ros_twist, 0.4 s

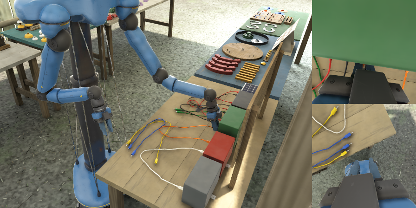R 307 -143 118, 41 0 -91, 0 -100 0, 30. L 661 393 55, 32 9 -94, 26 -97 -1, 13. Base. Camera 1254 -771 1079, -56 60 -57, 71 70 4

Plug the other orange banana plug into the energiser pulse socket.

right_twist: {linear: {x: 0.000, y: 0.000, z: 0.000}, angular: {x: 0.00, y: 0.00, z: 0.00}}
right_gripper: {position: 0.030}
left_twist: {linear: {x: 0.011, y: 0.003, z: 0.001}, angular: {x: 0.01, y: -0.02, z: 0.00}}
left_gripper: {position: 0.000}
cmd_vel: {linear: {x: -0.001, y: 0.000}, angular: {z: 0.001}}
